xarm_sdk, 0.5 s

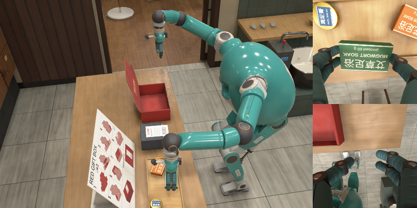R 480 -240 232, -1 -2 -100, -1 -100 2, 39, tips 0 -29 145, 12 28 147, -12 27 147. L 550 545 80, 1 -1 -100, -16 -99 1, 86, tips 0 52 145, 12 -50 146, -12 -50 146. Base. Camera 680 1357 1218, -8 -75 -65, -99 13 -4
right.set_servo_cartesian([480.4, -240.0, 231.9, 178.9, 0.7, -0.6])
right.set_gripper_position(264)
right.move_thumb(0.0, -28.5, 145.2)
right.move_index(11.5, 27.9, 146.5)
right.move_middle(-11.5, 27.5, 146.7)
left.set_servo_cartesian([550.3, 544.8, 79.7, 179.7, -0.8, -9.4])
left.set_gripper_position(577)
left.move_thumb(0.0, 52.4, 145.4)
left.move_index(11.5, -50.1, 146.4)
left.move_middle(-11.5, -50.3, 146.2)
base.move(0.0, 0.0, 0.0)

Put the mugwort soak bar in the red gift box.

right.set_servo_cartesian([480.5, -239.9, 231.7, 178.9, 0.7, -0.6])
right.set_gripper_position(263)
right.move_thumb(0.0, -28.7, 145.1)
right.move_index(11.5, 28.0, 146.5)
right.move_middle(-11.5, 26.9, 146.6)
left.set_servo_cartesian([549.9, 544.7, 99.3, 179.6, -0.7, -9.4])
left.set_gripper_position(478)
left.move_thumb(0.0, 42.4, 145.4)
left.move_index(11.5, -41.8, 146.5)
left.move_middle(-11.5, -41.9, 146.3)
